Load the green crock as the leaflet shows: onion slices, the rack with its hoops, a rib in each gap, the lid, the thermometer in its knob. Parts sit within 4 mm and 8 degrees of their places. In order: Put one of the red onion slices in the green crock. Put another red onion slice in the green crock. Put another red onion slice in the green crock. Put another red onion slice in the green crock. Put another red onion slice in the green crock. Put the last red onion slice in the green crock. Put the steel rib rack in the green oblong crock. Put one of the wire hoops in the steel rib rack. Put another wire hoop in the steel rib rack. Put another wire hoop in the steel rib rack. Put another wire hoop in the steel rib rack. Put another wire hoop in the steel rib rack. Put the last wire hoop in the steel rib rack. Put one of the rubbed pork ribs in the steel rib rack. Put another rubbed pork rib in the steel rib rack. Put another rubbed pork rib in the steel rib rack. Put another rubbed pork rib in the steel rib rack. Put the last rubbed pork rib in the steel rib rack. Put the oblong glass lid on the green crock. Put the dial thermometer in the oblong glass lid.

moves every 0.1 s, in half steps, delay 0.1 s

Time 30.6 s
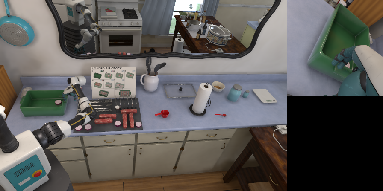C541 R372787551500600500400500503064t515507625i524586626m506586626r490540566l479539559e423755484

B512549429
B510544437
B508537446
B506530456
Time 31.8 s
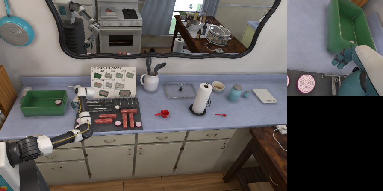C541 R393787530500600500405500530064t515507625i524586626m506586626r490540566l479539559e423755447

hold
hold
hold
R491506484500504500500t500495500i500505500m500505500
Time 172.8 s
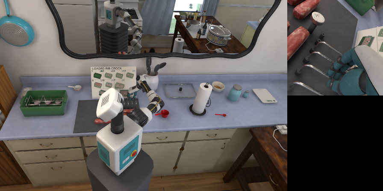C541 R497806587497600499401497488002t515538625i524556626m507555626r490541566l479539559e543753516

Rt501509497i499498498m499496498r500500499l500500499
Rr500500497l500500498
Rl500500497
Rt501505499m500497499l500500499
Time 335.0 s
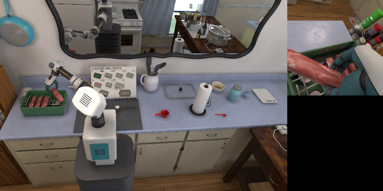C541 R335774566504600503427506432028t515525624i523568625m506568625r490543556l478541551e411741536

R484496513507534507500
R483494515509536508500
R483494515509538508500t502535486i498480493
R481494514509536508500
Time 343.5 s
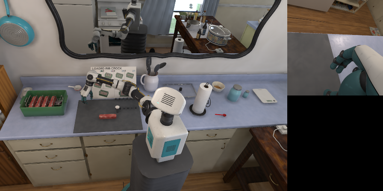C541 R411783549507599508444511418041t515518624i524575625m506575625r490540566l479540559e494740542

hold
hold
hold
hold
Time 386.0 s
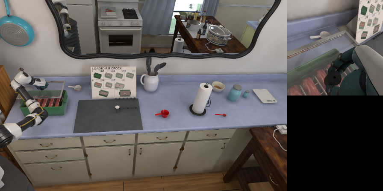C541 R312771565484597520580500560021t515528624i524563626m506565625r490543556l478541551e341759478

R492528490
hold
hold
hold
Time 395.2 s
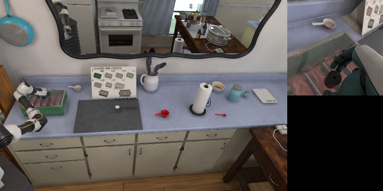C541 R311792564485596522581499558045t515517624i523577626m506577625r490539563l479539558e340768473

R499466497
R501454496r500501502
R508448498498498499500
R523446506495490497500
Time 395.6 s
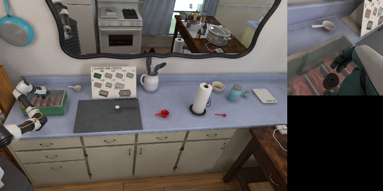C541 R311786564485596522581499558045t515517624i523577626m506577625r490540566l479539559e340765475

R537454513492482494500
R552470519490474490500
R555486519488474489500
R550494515490478490500
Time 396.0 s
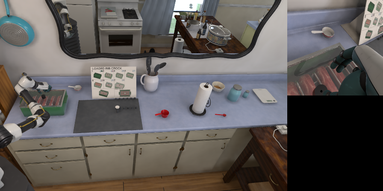C541 R317779567487598516575499566045t515517624i523577626m506577625r490540566l479539559e346759477

R533496508495484494500
R515496503
R504494498498496499500
hold
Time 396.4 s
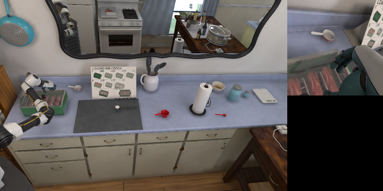C541 R324779569490599510566499575045t515517624i523577626m506577625r490540566l479539559e354754478

R499496497500500500500
hold
R499498497 B499499499
B495497499
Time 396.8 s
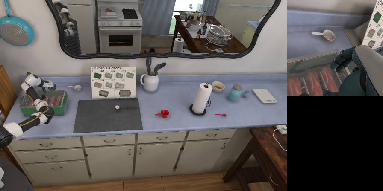C541 R324779569490599509566500575045t515517624i523577626m506577625r490540566l479539559e354753478

B491494498
B487491496
B483489494
B479487493
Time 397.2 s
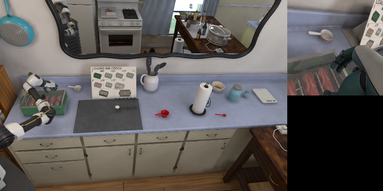C541 R329779569490599509567500575045t515517624i523577626m506577625r490540566l479539559e358753478

B476485493
B472482492
B469481491
B467479490
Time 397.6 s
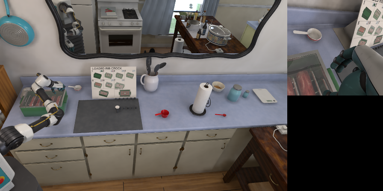C541 R345779569490599510568500573045t515517624i523577626m506577625r490540566l479539559e373753476

B465478489
B463476488
B461475488
B460475488
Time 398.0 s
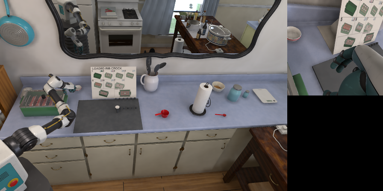C541 R369779567490599510570500571045t515517624i523577626m506577625r490540566l479539559e393754474

B459475488
B460475487
B460474487
B461475488
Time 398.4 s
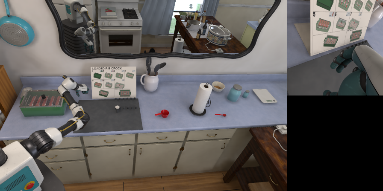C541 R396779564491599510573500568045t515517624i523577626m506577625r490540566l479539559e417754470

B462476489
B463477489
B465478489
B468479490
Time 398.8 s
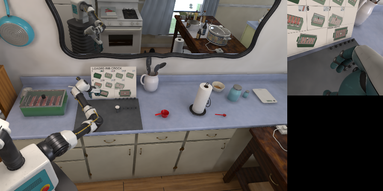C541 R422779560491599511575500566045t515517624i523577626m506577625r490540566l479539559e439754466

B471481491
B474484492
B477485493
B481488494
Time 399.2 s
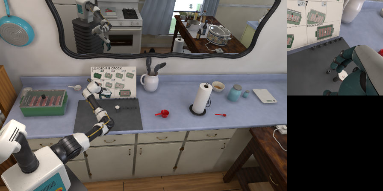C541 R443779557491599511577500564045t515517624i523577626m506577625r490540566l479539559e457753462

B484490495
B489493496
B493495498
hold
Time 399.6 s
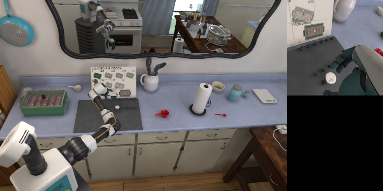C541 R454778554491599511578500563045t515517624i523577626m506577625r490540566l479539559e467753460

hold
hold
hold
hold
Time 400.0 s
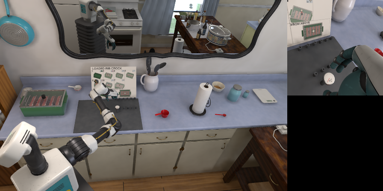C541 R454779554492599511578500563045t515517624i523577626m506577625r490540566l479539559e468754460

hold
R513504499497494498500t500495500i500505500m500505500
R525514503495486494500
R541526507491478492500
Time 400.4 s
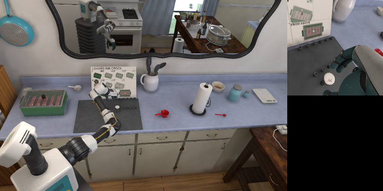C541 R455779555492599510577500564047t515516624i523578626m506578625r490540566l479539559e468753460

R550538508491474489500
R549558507491476489500
R538574505491480492500
R520572502493488495500
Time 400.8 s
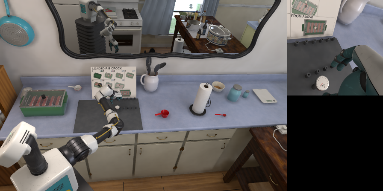C541 R464787556498600503566499575054t515512624i523582626m506582625r490540566l479539559e472751458

R508554498498494496500
R499528497501498498500
hold
hold
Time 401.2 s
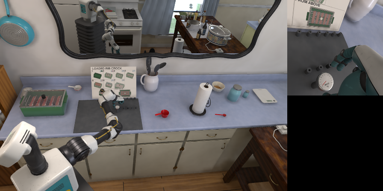C541 R467800557500600500561500579054t515512624i523582626m506582625r490540566l479539559e470756457

hold
R497508498
R497522498
R495530497
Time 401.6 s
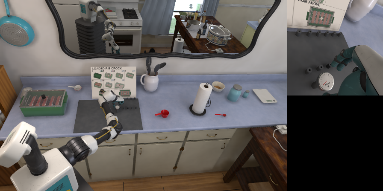C541 R467801557500600500562500579054t515512624i523582626m506582625r490540566l479539559e469758457

R498526496
R498516496
hold
hold
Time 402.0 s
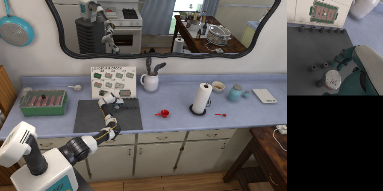C541 R467806557500600500562500579054t515512624i523582626m506582625r490540566l479539559e467760456

hold
Rt500513500i500488500m500488500
hold
Rt500512500i500487500m500488500
Rt500502500i500498500
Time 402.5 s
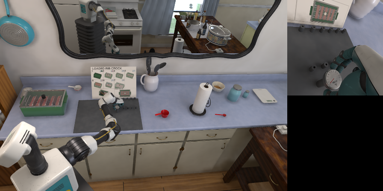C541 R467806557500600500562500579036t515521625i524573626m506572626r490540566l479539559e467760456

Rt500505499i500497499m500498499r500500499
Rt501513497i499494498m500496498r500500497l500500498
Rt501519495i499491498m500494497l501500497
Rm500493497r500500497
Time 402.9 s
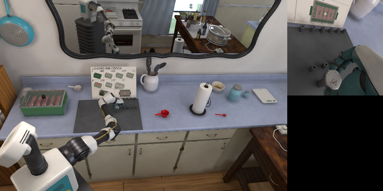C541 R467806557500600500562500579034t515522625i524571626m506570626r490540565l479539559e467760456

R499486497t502518496i499489498m500491497r500500497l501501498
R499472497r500500497l500500498
R499458497r500500497l500500498
R499454497
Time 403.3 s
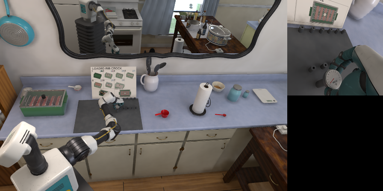C541 R467803557500600500562500579032t515523624i524570626m507570625r490540561l479540555e468758457

R499454497r500501497l500501498
R499454497
R498446496
R498432496r499501498l500501498
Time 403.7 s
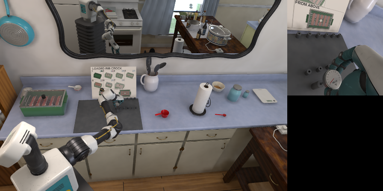C541 R467796557500600500562500579032t515522624i524570626m507570625r490541558l479541553e470755457

R492414494
R477400494500502500500
R454402493500504500500r500502499
R430414493500508500500
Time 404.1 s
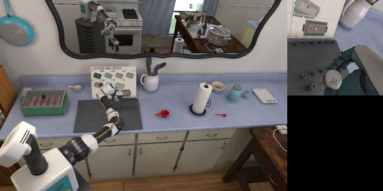C541 R465781557500600500562500578032t515522624i524570626m507570625r490542556l478542551e472749460

R412428493500508500500
R405432493500510500500
R418440492498508499500
R432450492498506499500
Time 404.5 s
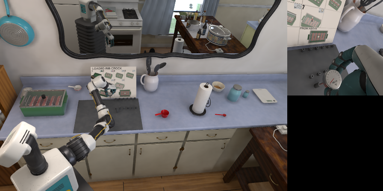C541 R450766556500600501566500575032t515522624i524570626m507570625r490543556l478542551e453752466

R459466493500504500500
hold
R499494494
hold
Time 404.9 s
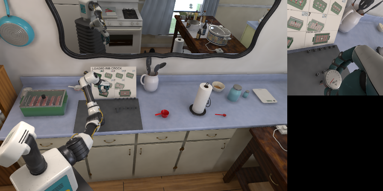C541 R440759556500600500569500573032t515522624i524570626m507570625r490543556l478542551e440751469

R499496497
hold
Rt503518495
hold
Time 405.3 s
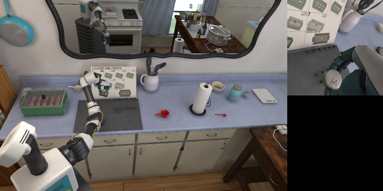C541 R441759556500600500569500573032t515522624i524570626m507570625r490543556l478542551e440751469

hold
R502498497
hold
hold
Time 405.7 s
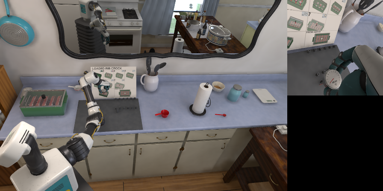C541 R441759556500600500569500573032t516522624i524570626m507570625r490543556l478542551e440751469

R501496496
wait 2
B502501501
R501496496 B507504503
B514508506
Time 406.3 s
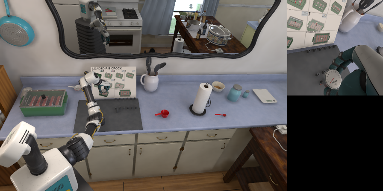C541 R440760556499600500568500573032t516522624i524570626m507570625r490543556l478542551e439751469

B521512509
B528516512
B534520515
B539523517
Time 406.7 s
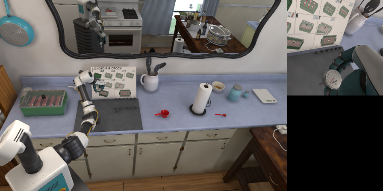C541 R424759559499600500566500575032t516522624i524570626m507570625r490543556l478542551e422752473

B543525519
B546527520
B547528520
B547528520
